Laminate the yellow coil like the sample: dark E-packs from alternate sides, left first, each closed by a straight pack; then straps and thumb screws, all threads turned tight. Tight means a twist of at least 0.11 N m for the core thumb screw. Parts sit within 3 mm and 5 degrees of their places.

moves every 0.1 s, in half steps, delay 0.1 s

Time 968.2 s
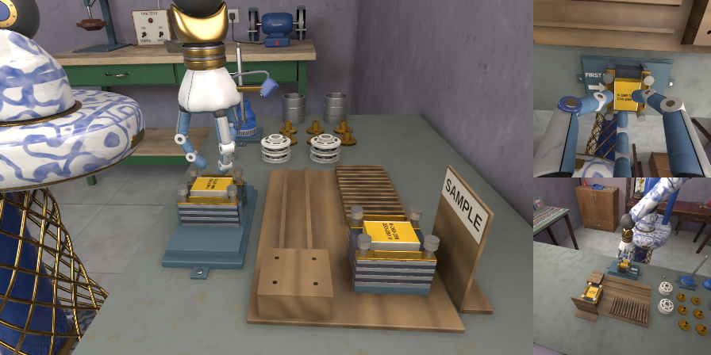C528 R475555378500600500457500410031t500477646i521512647m480512647e445439432

R463500472501396498500e483466444
R463504472501396498500
R465508476500402500500
R476510482500422500500
R485510490500448500500
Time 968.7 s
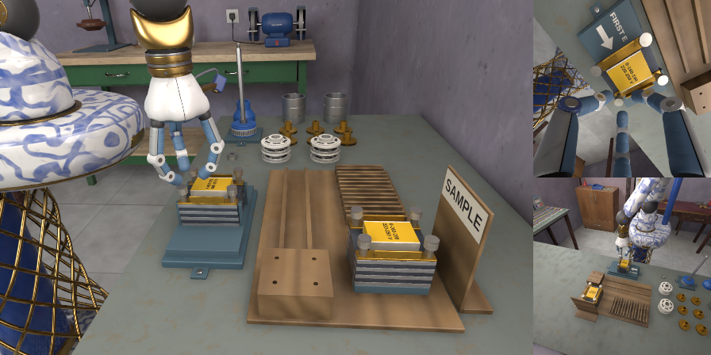C528 R464556370500600501556501417031t500477646i521512647m480512647e440430413

R493506496500472500500
hold
hold
hold
hold
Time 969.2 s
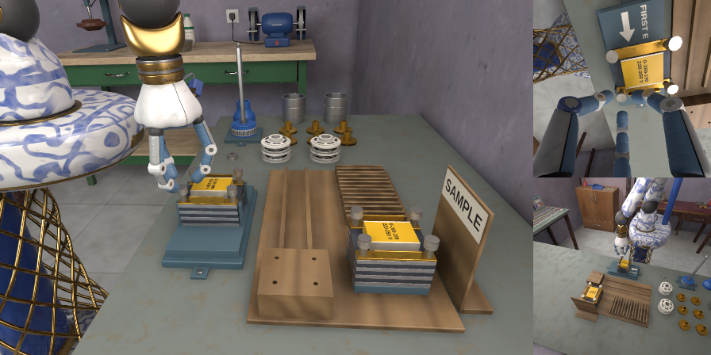C528 R463557369500600501570501429031t500477646i521512647m480512647e439429411

R500502500i499499500m501499500
R499506502t500507498i491494496m509494496
R499512502t500502500i498499500m502499500
R498514499t500505498i493496497m506496497
R498514499t500512495i484491492m515491492
R500512500t500502501i499500501m501499501
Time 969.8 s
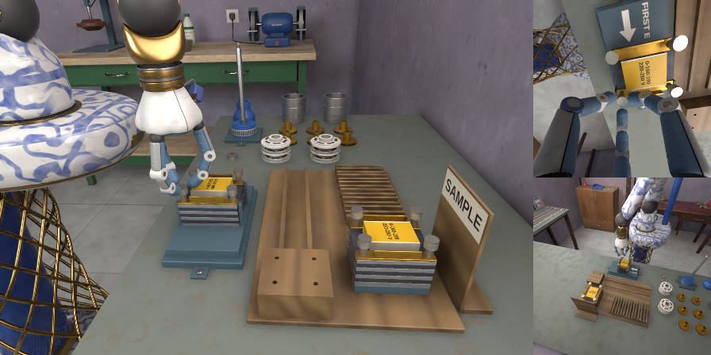C528 R462560369500600501570501428014t500483644i512507644m488507643e442431410

Rt500505502i505503503m502499503
R500506500t500498501i499499500m500501501
R500506500500502500500t500501499i496497498m504499498
R500502500t500505497i490494496m509496495
R500500500500504500500t500507497i491495497m509496496
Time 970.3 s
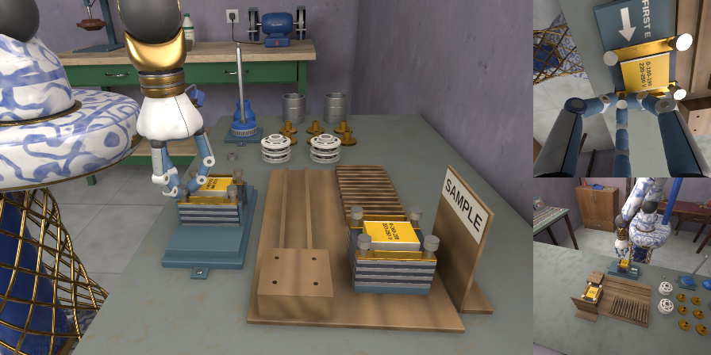C528 R463562369500600501569500428013t500484645i513507645m488506645e442431410

R500500500500510500500t500507498i491495497m510495496
R500500500500528500500t500507497i490494496m510495495
R500500500500546500500t500508497i489494495m511494494
R500500500500562500500t500509496i487494494m512493493e512512526
R500500500499572502500t500510495i486494493m513492492
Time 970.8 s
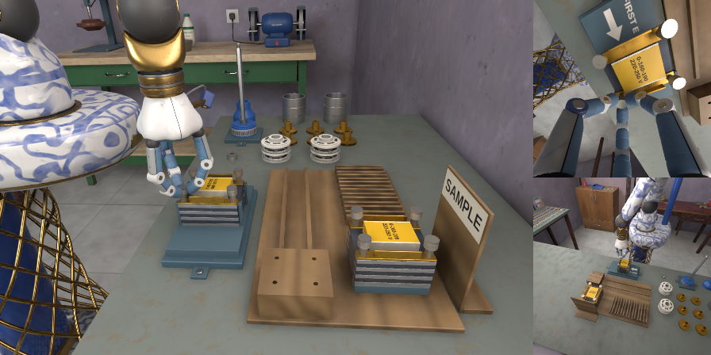C528 R463562369500600501548500412011t500486645i512506646m490506645e443432411

R500502500499578502500t500511494i485494492m514491491
R500500500500576500500t500512494i484493491
R500500500500572500500i484493491m516490490
R500500500500566500500t500513493i483493490m517490488
R502500501500552500500t500514493i482492490m518489488
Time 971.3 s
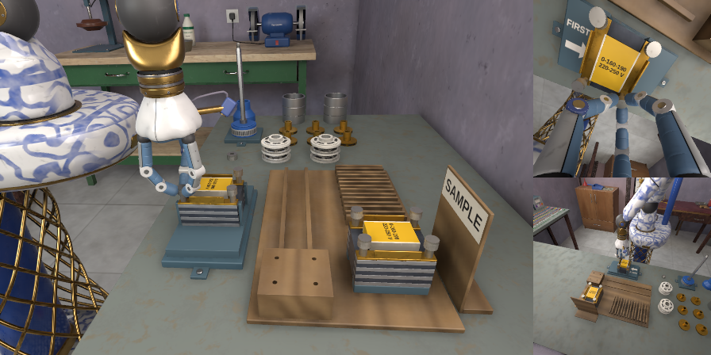C528 R462562369501600500473500404010t500486645i512506646m490506645e447436419

R501500498500536500500t500515492i481491489m519488487e508512517
R501500498500518500500i481491488m520488486
Rt500516491i480491488m521487485
Rt500517491i479490487m522487484
Rt500518490i478490486m522486483
Rt500514493i483492490m518489488
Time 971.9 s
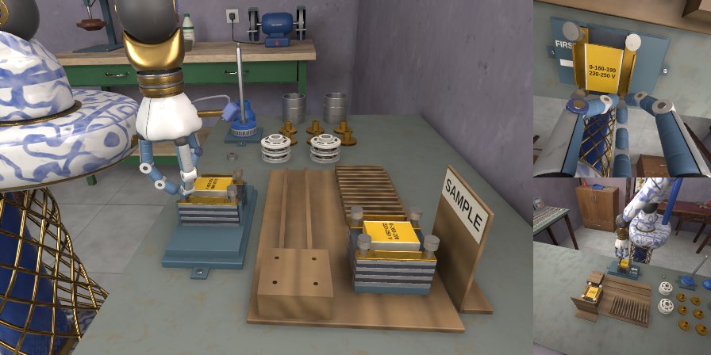C528 R462562369501600500457500410009t500486645i511506645m490506645e448438421

R501498498500502500500t500505498i494497497m506496497
R501496498500504500500t500499500i501500500m499500500
R500496500500504500500t500499500i501501500m499501500
R500498500500500500500t500498500i501501500m499501500
R500498500500480500500t500498499i502501499m499501499
R500498500500454500500t500498499
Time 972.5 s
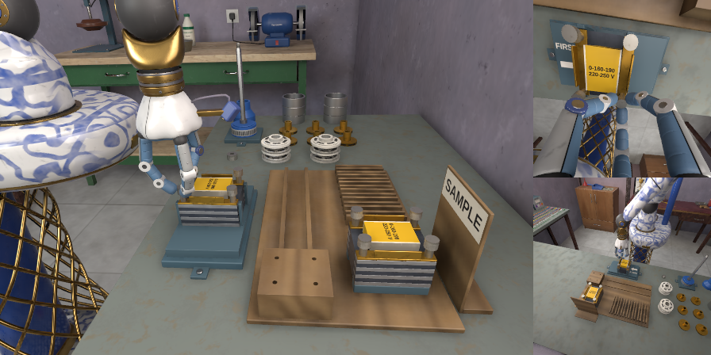C528 R462561369501600500455501411014t500484646i513507646m487507646e448438422

R500500500500426500500i501501500m499501499
R500500500500404500500t500501500
R501500498500396500500t500499501i502502501m498501501
R501500498500400500500i503502501m497502502e487484471
R500500500500418500500t500498501
